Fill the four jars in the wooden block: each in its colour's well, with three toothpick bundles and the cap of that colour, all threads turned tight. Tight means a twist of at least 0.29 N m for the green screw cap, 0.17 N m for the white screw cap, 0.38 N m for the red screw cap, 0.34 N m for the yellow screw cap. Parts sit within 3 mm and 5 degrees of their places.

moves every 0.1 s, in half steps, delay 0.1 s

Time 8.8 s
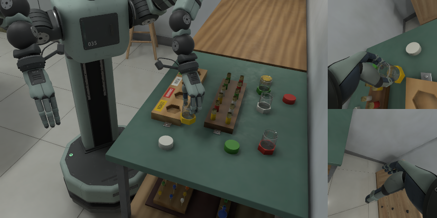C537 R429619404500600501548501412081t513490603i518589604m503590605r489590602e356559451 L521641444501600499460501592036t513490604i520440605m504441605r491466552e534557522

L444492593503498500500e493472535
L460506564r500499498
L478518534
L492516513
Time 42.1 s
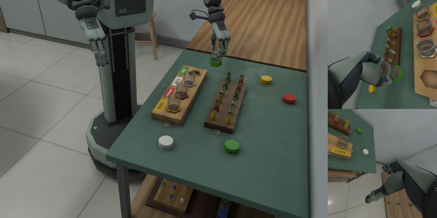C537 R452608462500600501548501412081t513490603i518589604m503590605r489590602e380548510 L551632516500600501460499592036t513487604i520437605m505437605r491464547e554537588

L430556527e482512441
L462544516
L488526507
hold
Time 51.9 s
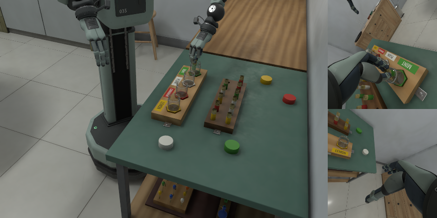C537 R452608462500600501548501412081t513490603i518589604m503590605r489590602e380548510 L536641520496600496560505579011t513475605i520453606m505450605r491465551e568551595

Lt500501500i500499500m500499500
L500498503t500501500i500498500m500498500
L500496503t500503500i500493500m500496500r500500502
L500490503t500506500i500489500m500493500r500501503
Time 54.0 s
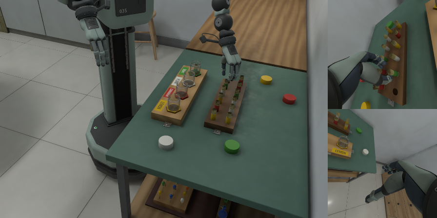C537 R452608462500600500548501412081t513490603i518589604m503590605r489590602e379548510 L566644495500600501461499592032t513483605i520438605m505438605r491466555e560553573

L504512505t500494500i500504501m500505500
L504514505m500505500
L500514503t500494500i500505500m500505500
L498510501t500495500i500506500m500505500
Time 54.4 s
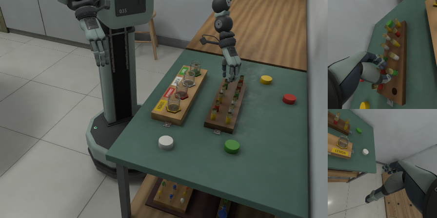C537 R452608462500600501548501412081t513490603i518589604m503590605r489590602e379548510 L566647495500600501461499592023t513478605i520442606m505443605r491466555e560554572

L498506501t500495500i500507500m500505500
L500504503t500495500i500506500m500505500
Lt500495500i500507500m500505500
Lt500500499i500502500m500503500
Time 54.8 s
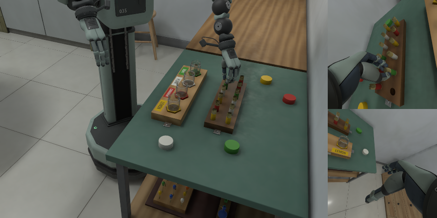C537 R452608462500600501548501412081t513490603i518589604m503590605r489590602e379548510 L566649495500600501461499592012t513473605i520448606m505449606r491466555e560555572

L500498503t500494498i499503499m500502499
L500484503r500500498
L500466503m500501499
L493438508r500500498
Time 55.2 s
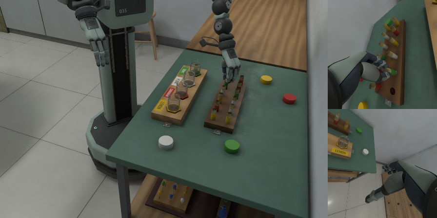C537 R452608462500600501548501412081t513490603i518589604m503590605r489590602e380548510 L566647495500600501461499592011t513473605i520449606m505449606r491466554e560553573

L481420519500502500500r500500498
L462416540502506499500
L444426559502508499500e489450560
L430448574501508502500
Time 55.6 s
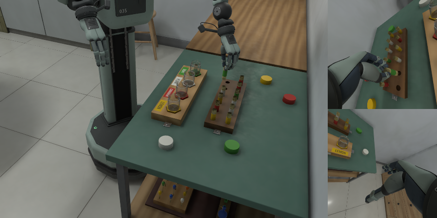C537 R452608462500600501548501412081t513490603i518589604m503590605r489590602e379548510 L561631500501600501463499593011t513473605i520449606m505449605r491466552e557542583

L423472581501508502500
L423490581500510500500
L429500575500510500500
L444504556
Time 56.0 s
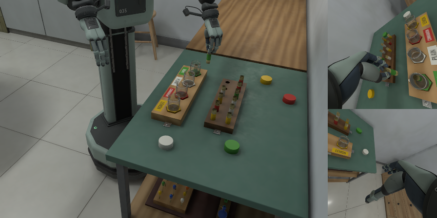C537 R452608462500600501548501412081t513490603i518589604m503590605r489590602e380548510 L545626517501600501470499595011t513473605i520449606m505449605r491466552e555536594

L463504537501504502500
L483502520
hold
hold
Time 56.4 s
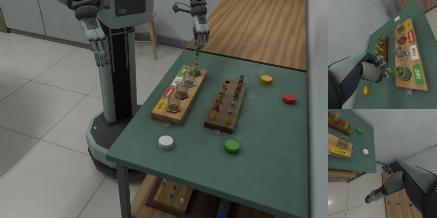C537 R452608462500600501548501412081t513490603i518589604m503590605r489590602e380548510 L538627523500600501472499596011t513473605i520449606m505449605r491466552e554534596

hold
L497510502500500497500
L494522502499500496500
L496534501
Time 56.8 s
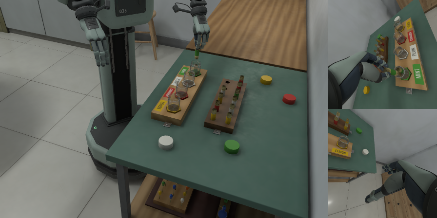C537 R452608462500600500548501412081t513490603i518589604m503590605r489590602e380548510 L538628523501600501472499596011t513473605i520449606m505449605r491466552e554535594

L500536500499494498500
L502530503500464500500
L501518504500432500500
L498508501499412498500e393480405
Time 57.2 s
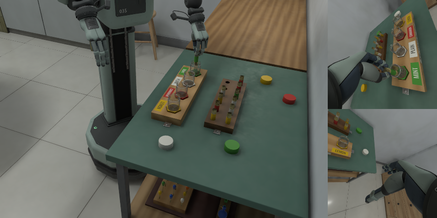C537 R453608462499600500548501412081t513490603i518589604m503590605r489590602e380548510 L539635523501600502456499590011t513473605i520449606m505449605r491466552e545533582

L497508500497402500500
L500510500497398500500t501495499i499504499r500500499
L503510500497398500500
L501510502500398500500
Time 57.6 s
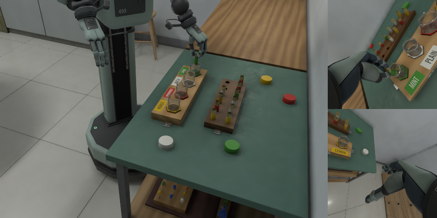C537 R452608462500600501548501412081t513490603i518589604m503590605r489590602e380548510 L538637523501600502409501540011t513473605i520449606m505449605r491466551e526535565

L502510503500396500500
L501512502499398498500
L501512502499400498500
L500508500500428500500
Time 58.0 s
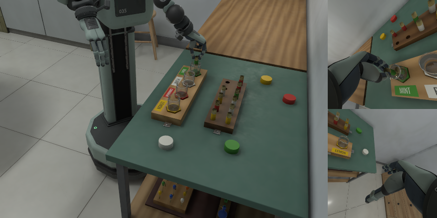C537 R452608462500600501548501412081t513490603i518589604m503590605r489590602e380548510 L538639523501600502405501468011t513473605i520449606m505449605r491466551e520544554

L499502496
L500500497500520500500
L500498500500560500500e506480518
L500498503500582500500
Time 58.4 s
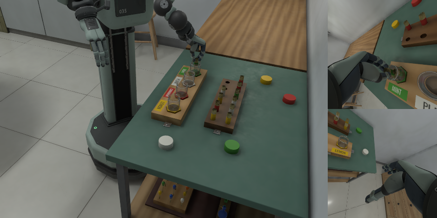C537 R452608462500600501548501412081t513490603i518589604m503590605r489590602e380548510 L538640521501600502409502458011t513473605i520449606m505449605r491466551e520544554

L501498504501590502500
L501500504501590502500
L501500502500588500500
L501500502498588501500
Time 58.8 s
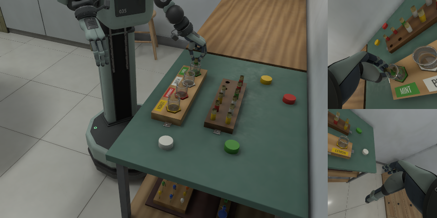C537 R452608462500600501548501412081t513490603i518589604m503590605r489590602e380548510 L538640522502600502404501528011t513473605i520449606m505449605r491466551e524537562

L500498503500588503500
L501498504501588502500
L502498503500590500500e607508568
L501500502500588500500
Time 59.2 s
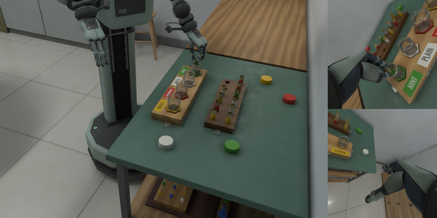C537 R452608462500600501548501412081t513490603i518589604m503590605r489590602e380548510 L538640522502600502434499575011t513473605i520449606m505449605r491466551e540535574

L502500503500586500500
L502500503500586500500
L500498503500588500500
L500498503500568500500
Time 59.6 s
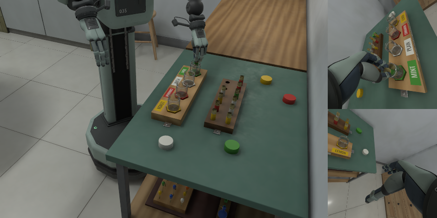C537 R452608462500600501548501412081t513490603i518589604m503590605r489590602e380548510 L538641522502600501490499600011t513473605i520449606m505449605r491466551e562543591

L500498503500534500500
L497498502501504502500
L497498502504488502500
L498500504504480502500
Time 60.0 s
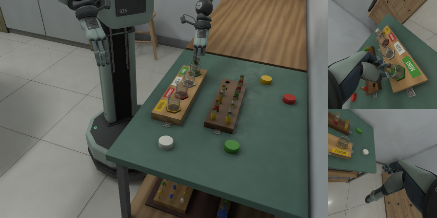C537 R452608462500600501548501412081t513490603i518589604m503590605r489590602e380548510 L538640522501600502511498599011t513473605i520449606m505449605r491466551e564545594

L496504505506478501500
L496504505504484502500
L498502504503492500500
hold
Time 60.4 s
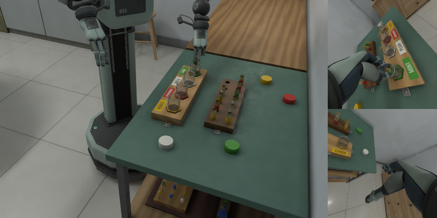C537 R452608462500600501548501412081t513490603i518589604m503590605r489590602e380548510 L538641523499600505498495600011t513473605i520449606m505449605r491466551e561543591

hold
L503496500505500504500t501497499i500502499
L504496499509500508500t500499500i500501500m500501500
L502496499506498505500t500501500i500499500m500499500
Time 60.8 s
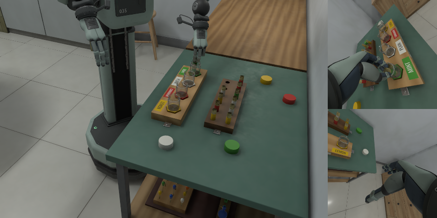C537 R452608462500600501548501412081t513490603i518589604m503590605r489590602e380548510 L538641523498600508498492600011t513473605i520449606m505449605r491466551e561543591

hold
L500498503500500500500t500501500i500499500m500498500
L500498503t500501500i500499500
L500496503t500503500i500496500m500496500
